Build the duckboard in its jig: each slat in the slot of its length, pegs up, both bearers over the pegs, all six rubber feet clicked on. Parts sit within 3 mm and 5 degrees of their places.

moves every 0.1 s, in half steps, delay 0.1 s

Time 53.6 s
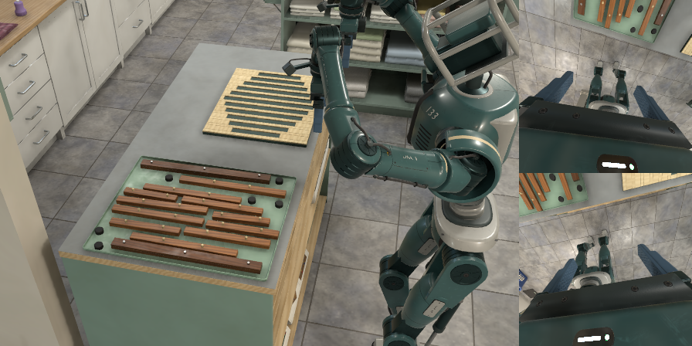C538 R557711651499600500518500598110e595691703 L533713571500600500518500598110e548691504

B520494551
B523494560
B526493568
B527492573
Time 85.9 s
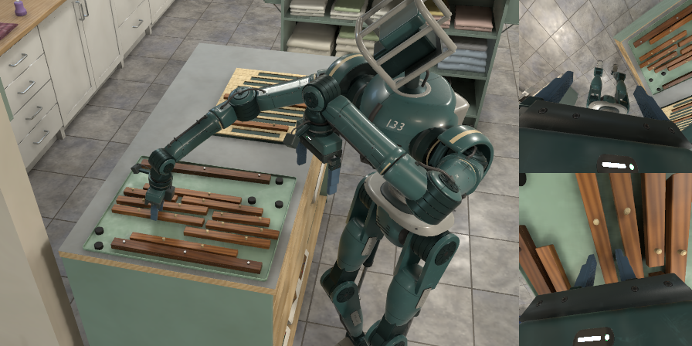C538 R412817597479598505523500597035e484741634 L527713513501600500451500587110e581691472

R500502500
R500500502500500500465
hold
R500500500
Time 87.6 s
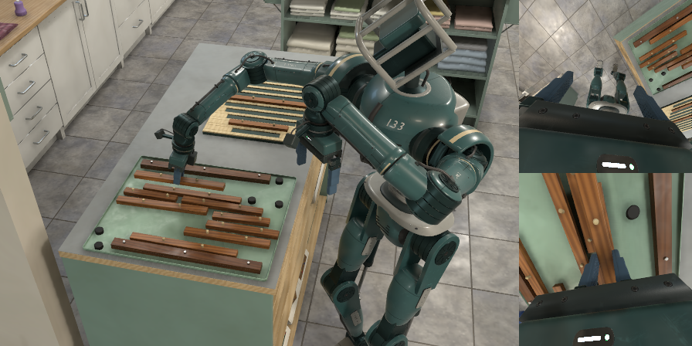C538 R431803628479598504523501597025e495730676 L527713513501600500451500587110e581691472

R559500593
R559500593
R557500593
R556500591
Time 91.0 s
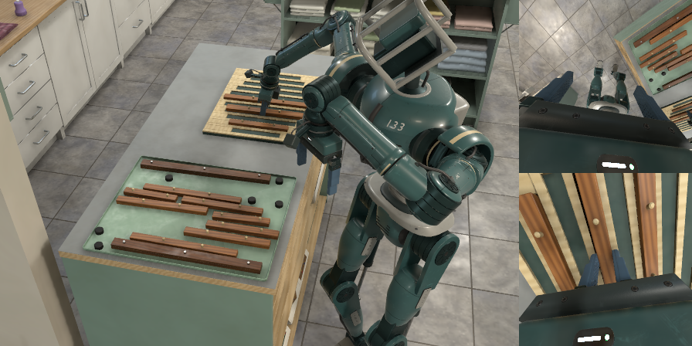C538 R497814737484597517524487596025e562716710 L527713513500600500451500587110e581691472

R496508499500500502500
R497506493498500502500
R497506486494500503500
R503506495485500505500
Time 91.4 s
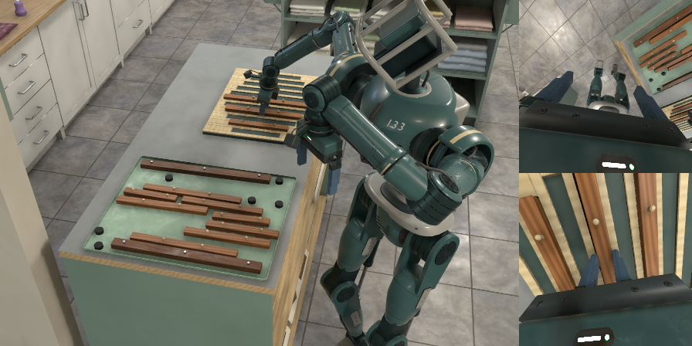C538 R496815737484597517524487596025e562716710 L527713513500600500451500587110e580691472

R506506499477498508500
R506506499485498505500
R504504499494500501500
hold
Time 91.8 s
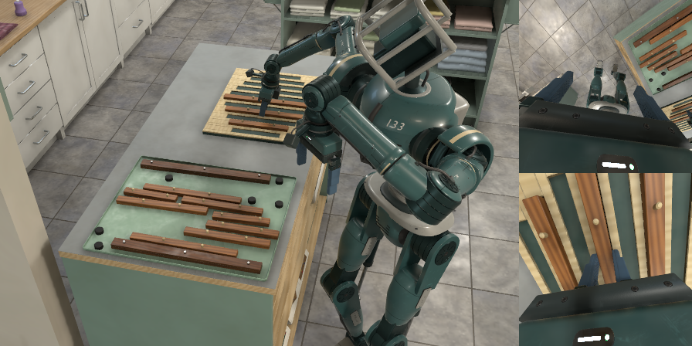C538 R496816737480598506523499597025e565720710 L527713513501600500451500587110e581691472

hold
R502502500500500500515
R500500498500500500507
hold
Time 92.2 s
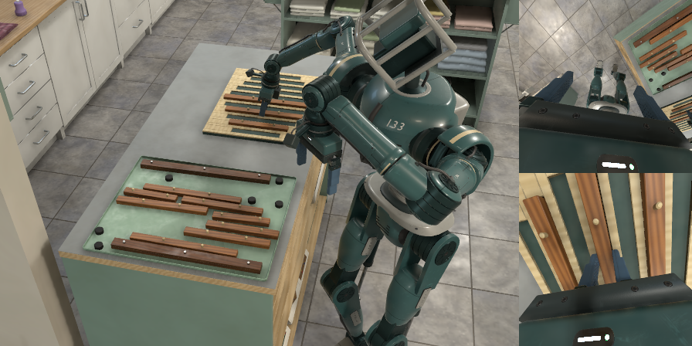C538 R497816737480598506523499597033e565720710 L527713513501600500451500587110e580692472

hold
hold
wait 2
R500476498
R498454490
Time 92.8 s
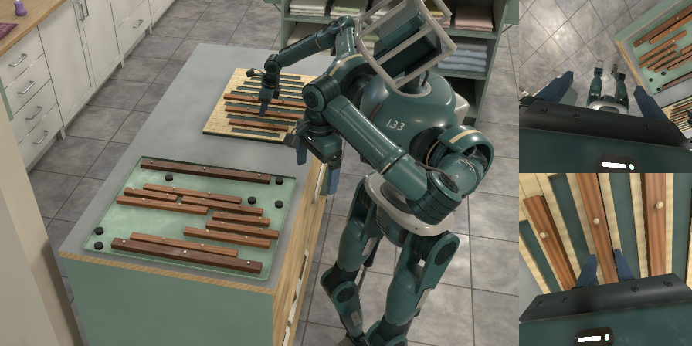C538 R496814736479598506523499597032e566719710 L527713513501600500451500587110e580691472

R496450458
R491460422
R487476401
R486490395
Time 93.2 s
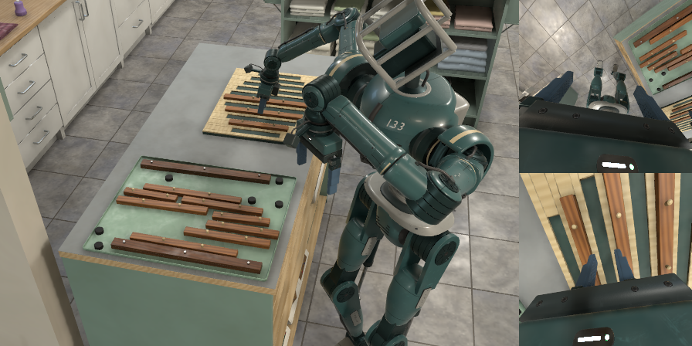C538 R495805722479598506523499597032e568711709 L527713513501600500451500587110e580691472

R485498391e482488499
R485500391e480498502
R486500393500498500500e472504503
R486500393e466510504
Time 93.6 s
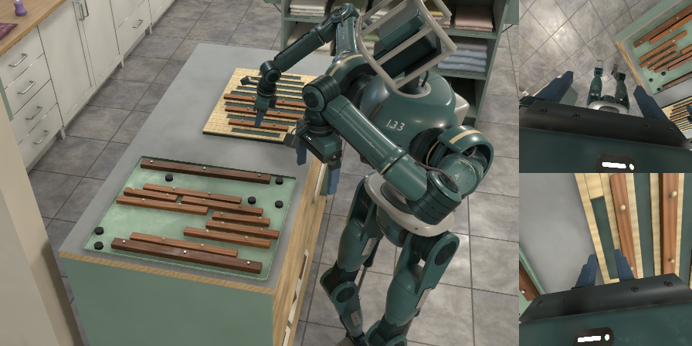C538 R491804698479598506523499597032e563709709 L527713513501600500451500587110e580691472

R485502391
R486502393
R486500393
R486500393498498500500
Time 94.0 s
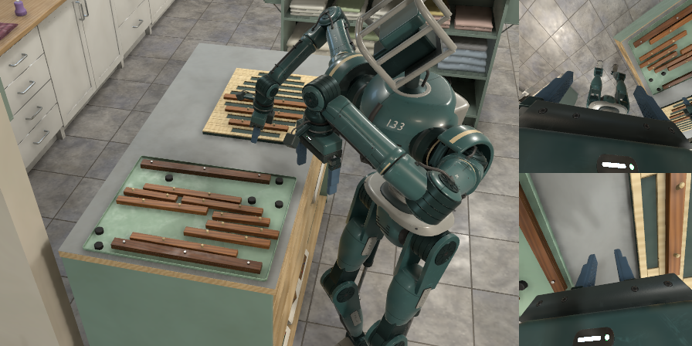C538 R488805674479598506522499597032e551713709 L527713513501600500451500587110e580691472

R485500391
R486500393
R485500391
R486500393
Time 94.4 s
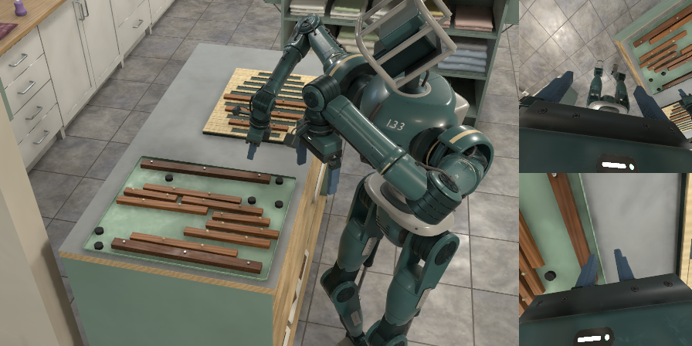C538 R485805650479598505521500598032e532719705 L527713513500600500451500587110e581691472

R486500393500498500500
R485500391
R485502391
R486502393e406524422
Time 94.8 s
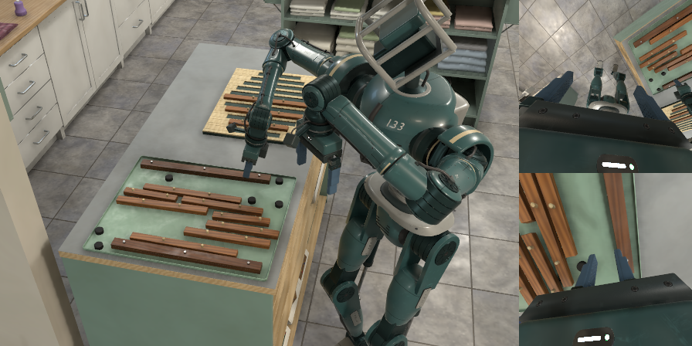C538 R482805627479598505521499598032e510727693 L527713513500600500451500587110e580691472

R484500393498498500500e414518415
R484500393e423516409
R486504395
R485506403
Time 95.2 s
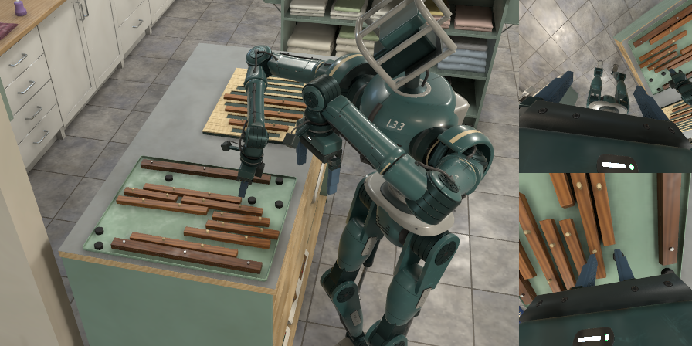C538 R479805603479598504520500598032e493731673 L527713513500600500451500587110e580691472

R491516431
R497522462
R499516484
hold
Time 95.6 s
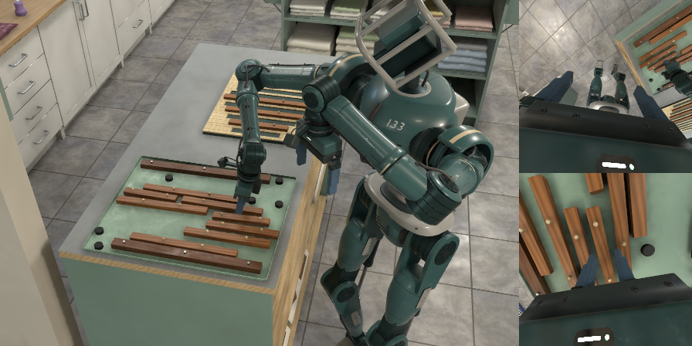C538 R478809593479598504520500598032e488734662 L527713513501600500451500587110e580691472

hold
hold
hold
R499510496500498498500
R500520492
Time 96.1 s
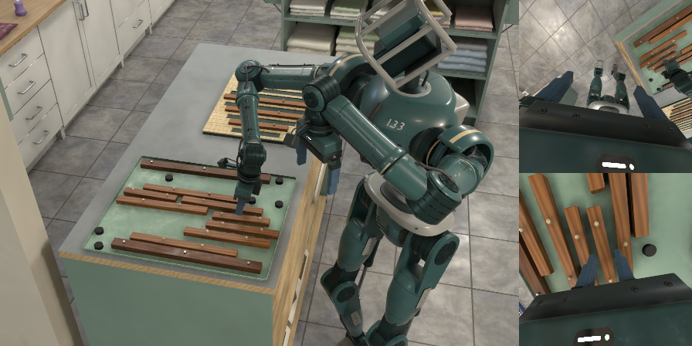C538 R478809592479598504519500598032e488734662 L527713513501600500451500587110e581691472

R501528494500498498500
R500530498
R498526500
R500520500
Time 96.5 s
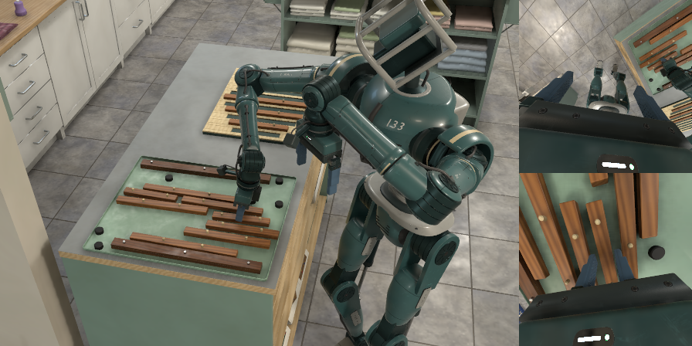C538 R477815592480598503519500598032e488737660 L527713513501600500451500587110e581691472

R500512500
R500506500
hold
hold
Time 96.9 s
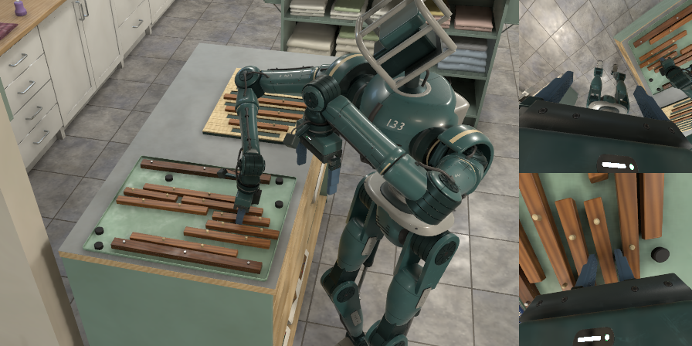C538 R477817592480598503519500598032e488738660 L527713513501600500451500587110e581691472

R500500500500500500468
hold
hold
hold
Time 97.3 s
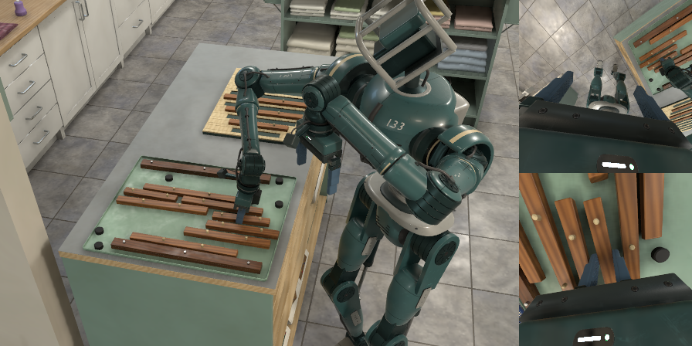C538 R477817592480598503519500598025e488738660 L527713513501600500451500587110e581691472

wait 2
R500476500
R499452506e500474512
R502440534e512466540
R509442566e530466570
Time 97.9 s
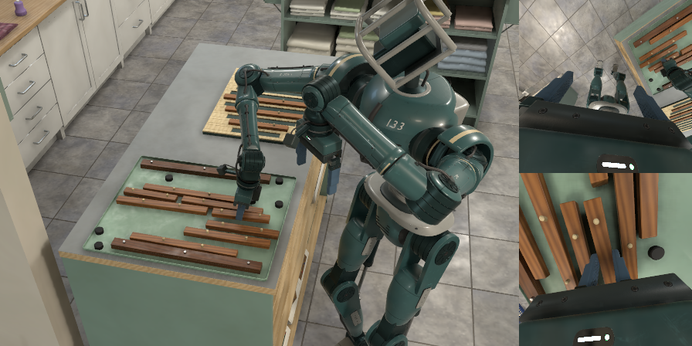C538 R477810593480598503518501598025e489733664 L527713513501600500451500587110e581691472

R511460590e547472587
R511480600502502500500e559476595
R512494606e570482590
R510498606500502500500e580478587
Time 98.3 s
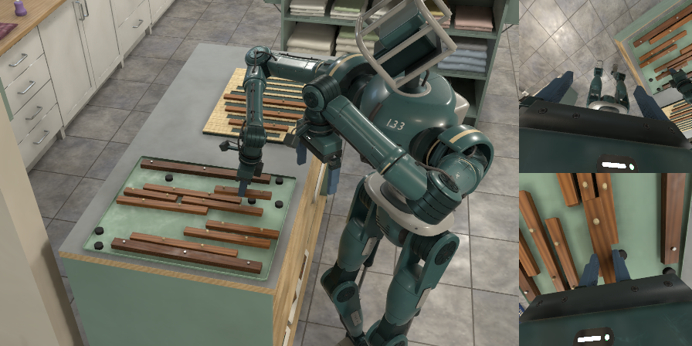C538 R480803613480598504519500598025e501728684 L527714513501600500451500587110e580692472

R512500608500502500500
R512500608
R512500606502502500500
R512498606
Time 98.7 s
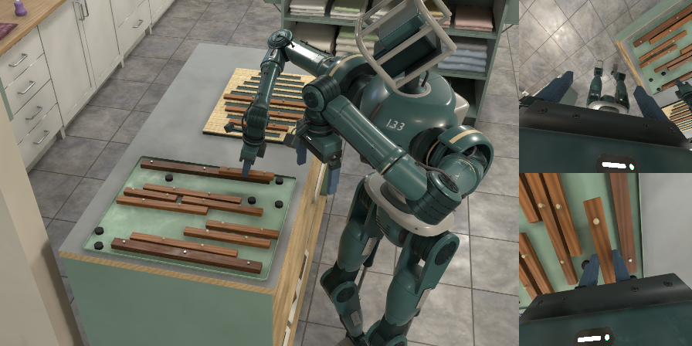C538 R482803636480598504520500598025e522723701 L527713513501600500451500587110e581692472

R512500608500502500500
R510500606500502500500
R510500606502502500500e588476522
R512500606502502500500e587480516
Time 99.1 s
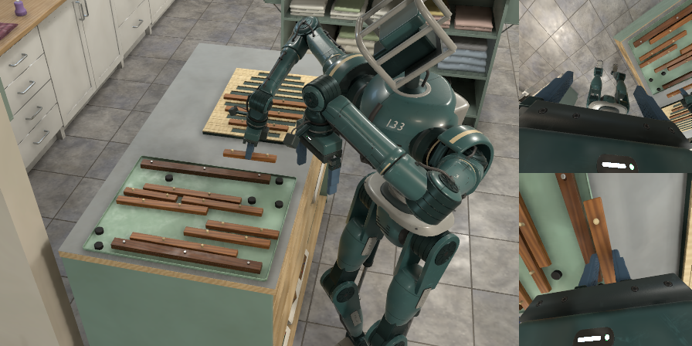C538 R484803660480598504521500598025e543717708 L527713513501600500451500587110e581691472

R512500604500502500500
R512500606
R511498608500502500500
R510502606e547488499
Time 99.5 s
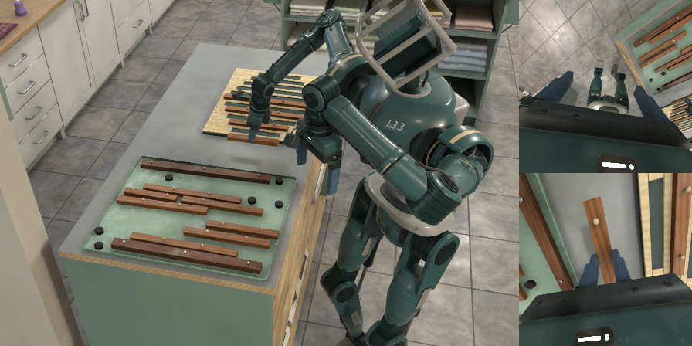C538 R487803683480598505523500597025e558712710 L527713513501600500451500587110e581692472

R509508602502502500500e536498499
R509518590
R508528562
R504530530
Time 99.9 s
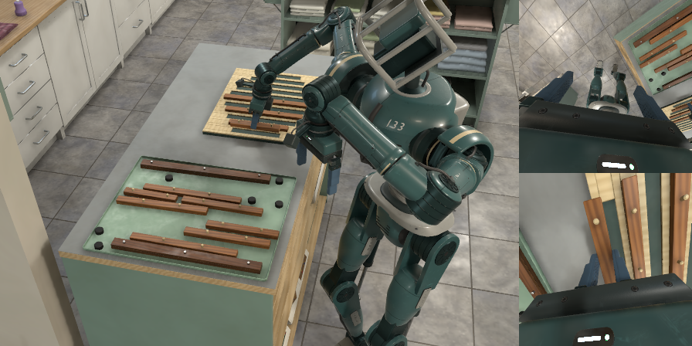C538 R489806704480598506524499597025e562712710 L527713513501600500451500587110e580692472

R502520510
R500508502
hold
hold
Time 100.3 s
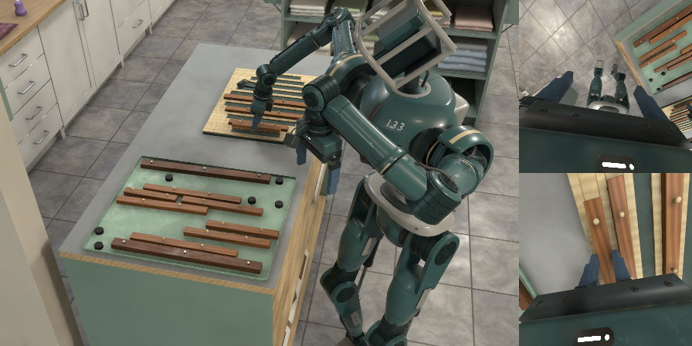C538 R489810706480598506524499597025e561713710 L527713513500600500451500587110e580692472

hold
R500514500509498494500
R500526502516498489500
R500524502515500491500
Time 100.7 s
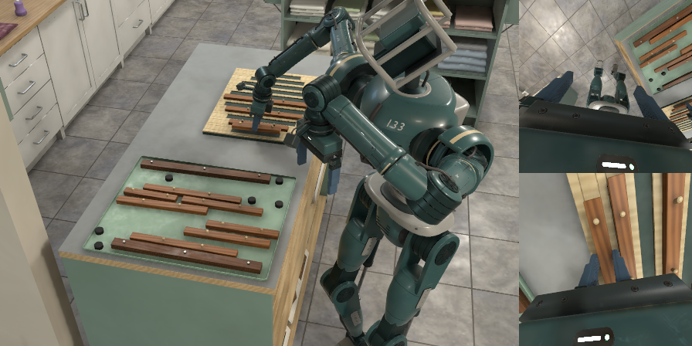C538 R489812706484598512523492597025e557713710 L527713513500600500451500587110e580692472

R500516502509500496500
R496506501
R492504502
R490506502500500502500
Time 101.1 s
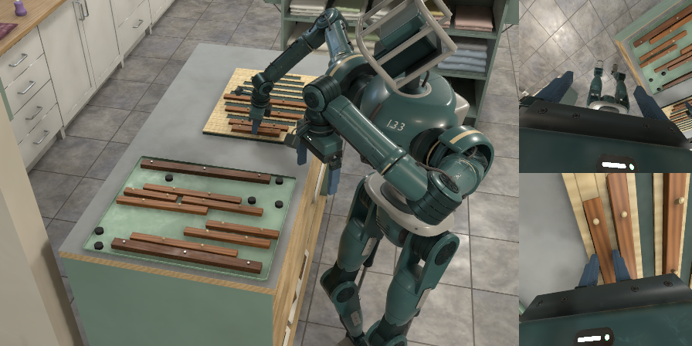C538 R488814707485598516523488597025e553713710 L527713513500600500451500587110e580692472

R496508501499500504500
R495506495
R496506489497500505500
R500510490485500505500e515508501
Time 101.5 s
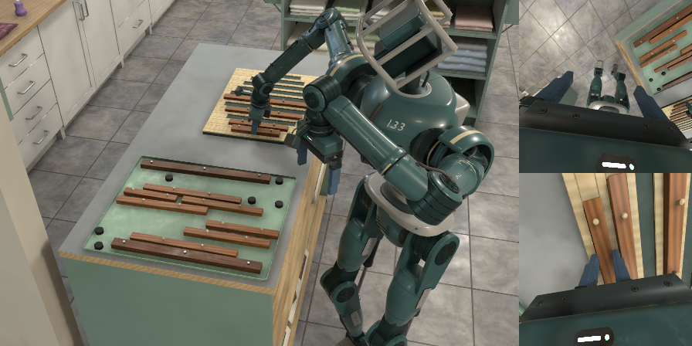C538 R488815706484597516523488597025e553714710 L527713513500600500451500587110e580692472

R504508499475500507500
R504508499483500505500
hold
hold
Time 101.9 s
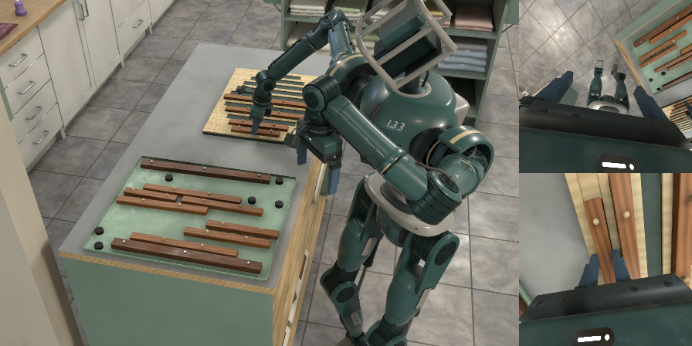C538 R489815706480598505523500597025e557714710 L527713513500600500451500587110e580692472

hold
R502502498498500500515
R500500498498500500507
R500500498500500500500
hold
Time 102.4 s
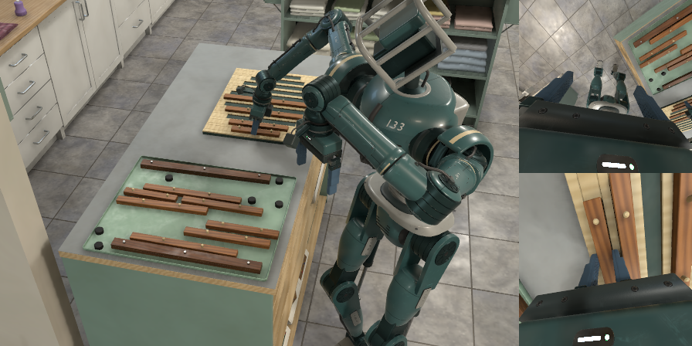C538 R489815706480598505523500597025e557714710 L527713513501600500451500587110e580692472

hold
hold
hold
hold
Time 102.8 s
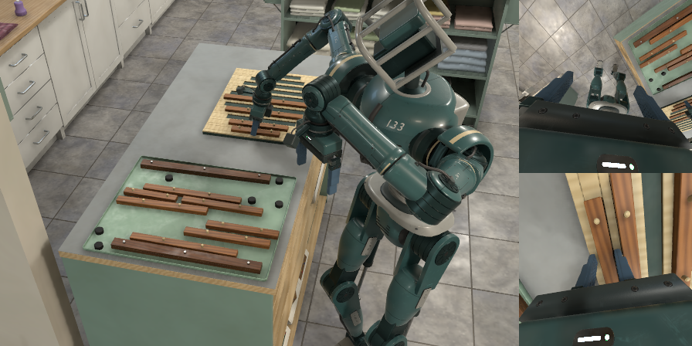C538 R488815706480598505523500597032e557714710 L527713513501600500451500587110e580692472

R500476500
R498454492
R496452460500500500503
R492462428
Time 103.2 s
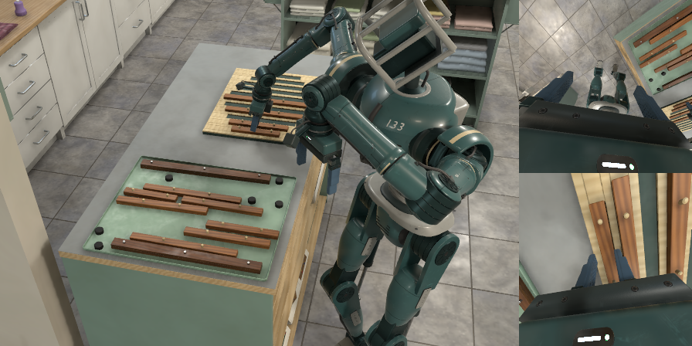C538 R488808702480598505523500597034e560712710 L527713513500600500451500587110e580692472

R490476406e484502501
R491490398e470512502
R490498396e455518500
R488500396
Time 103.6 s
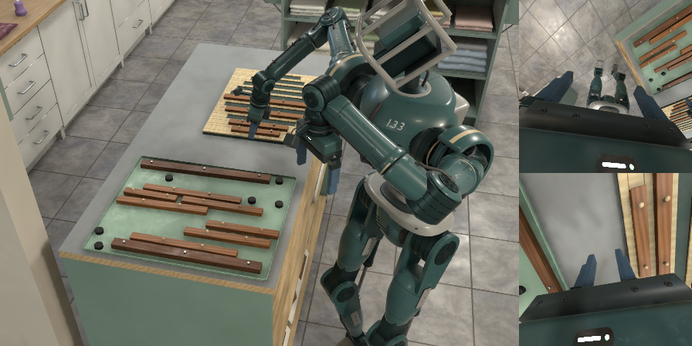C538 R486805681480598505523500597035e554713710 L527714513501600500451500587110e580692472

R488498396500502500500
R490500396
R490500396
R490500396
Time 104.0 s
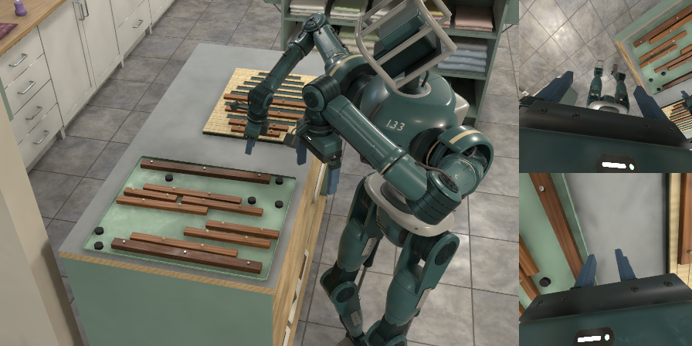C538 R484804658480598505524500597035e538718707 L527713513500600500451500587110e580692472

R490500396
R490500396
R488500394
R488500396
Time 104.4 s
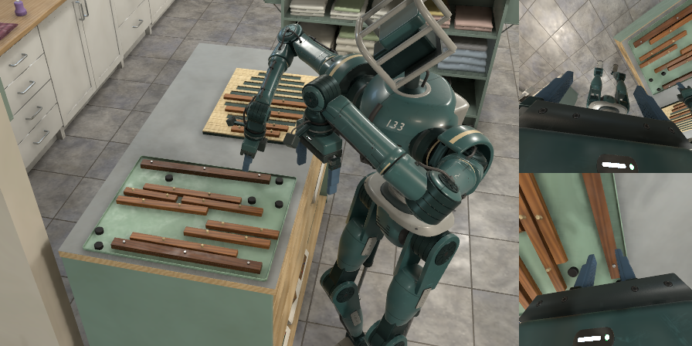C538 R482804635480598505524500597035e517724698 L527713513500600500451500587110e580692472

R491500398e409520430
R491500398
R489502400
R491508410498502500500
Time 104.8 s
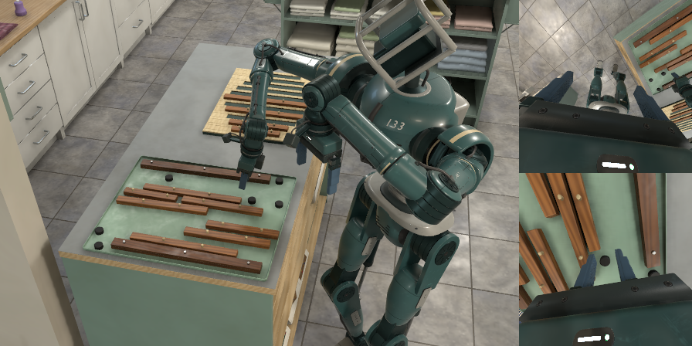C538 R480805612480598505524500597035e498729681 L527713513500600500451500587110e581691472

R494516436
R497522464
R499514486
R499504496
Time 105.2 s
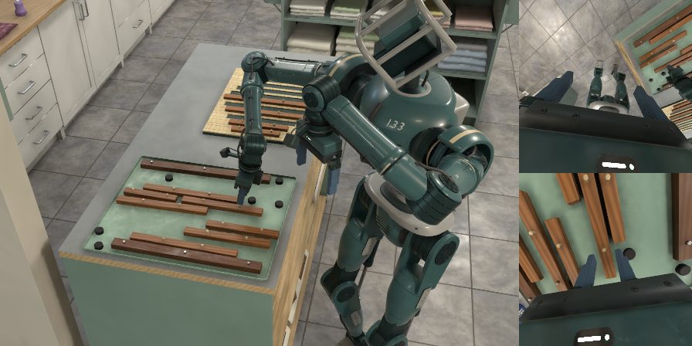C538 R479808603480598504525501597035e493732672 L527713513501600500451500587110e581691472

hold
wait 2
R500514500500498502500
R502528498
R502534498
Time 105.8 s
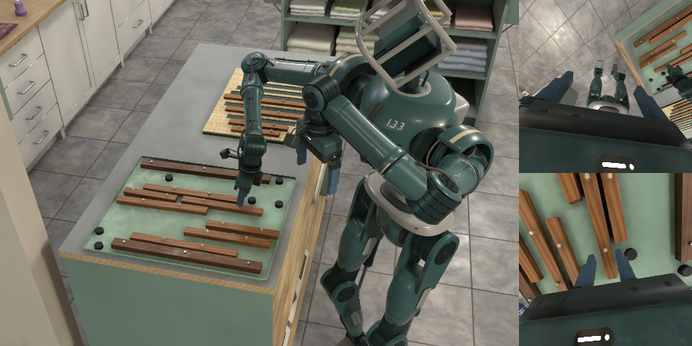C538 R479810603479598504524501597035e493733671 L527713513500600500451500587110e581691472

R500532498
R500526500
R500518500
R502512500e497500494
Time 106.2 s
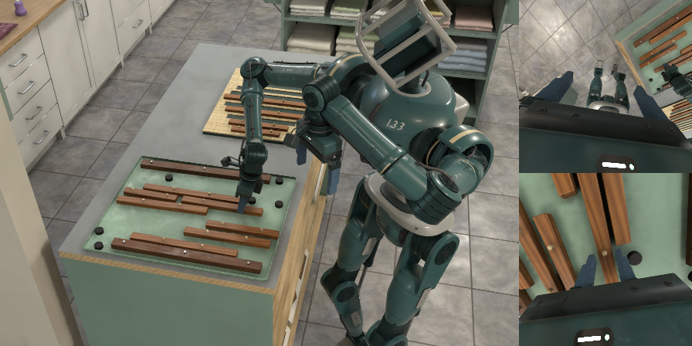C538 R479816602479598504524501597035e492736670 L527713513501600500451500587110e581691472

R500506500
hold
R500500500
R500500500500500500465
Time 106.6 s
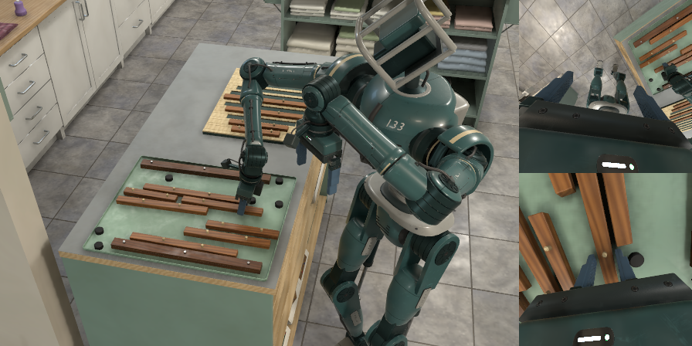C538 R479817602479598504524501597035e492735669 L527713513501600500451500587110e580691472

hold
hold
hold
hold
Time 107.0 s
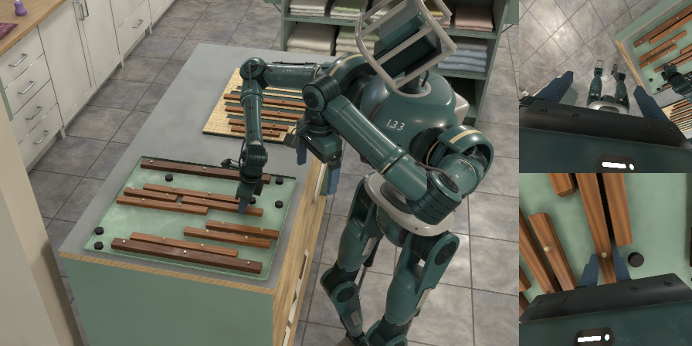C538 R479817602479598504524501597025e492736669 L527713513501600500451500587110e581691472

hold
R500478500
R501454506
R508440531
R516442560
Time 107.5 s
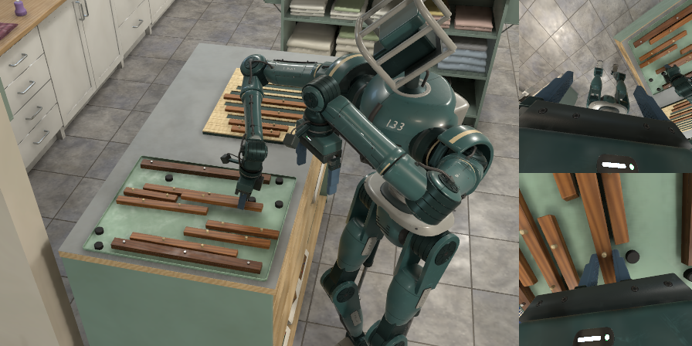C538 R480809605479598504524501597025e494732674 L527713513501600500451500587110e580691472

R522458583
R527478597
R527492601502500500500
R527498601
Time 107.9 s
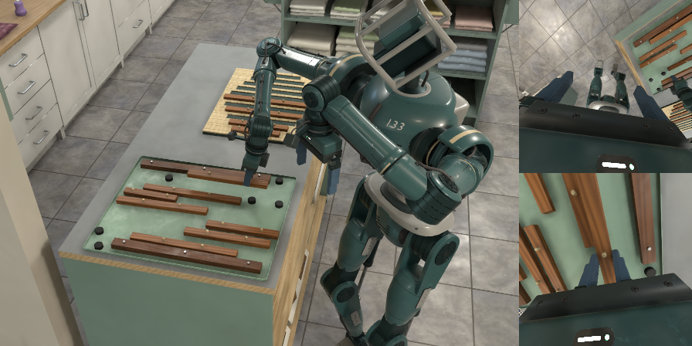C538 R485803625479598504524501597025e510726693 L527713513501600500451500587110e580692472

R528498603
R528500603
R527500601e615470549
R527500601e617472537
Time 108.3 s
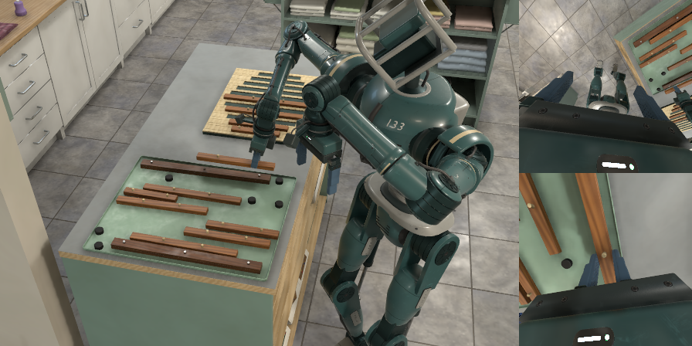C538 R491803647479598504524501597025e533719706 L527713513501600500451500587110e580692472

R527498601
R527500601502500500500
R528500603
R526500603
